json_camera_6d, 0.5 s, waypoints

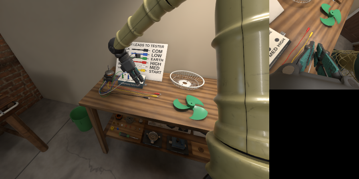R 27 -59 678, 53 73 42, 0 50 -87, 10. Head -21 37. Camera 510, 0 -80 -61
{"arm": {"position": [0.027, -0.059, 0.678], "rotation": [0.846, -0.463, -0.264, 0.003, 0.499, -0.866], "gripper": 0.010}, "head": [-0.375, 0.651]}

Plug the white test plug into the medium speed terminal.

{"arm": {"position": [0.025, -0.117, 0.750], "rotation": [0.976, -0.132, 0.172, 0.216, 0.524, -0.824], "gripper": 0.000}, "head": [-0.373, 0.651]}
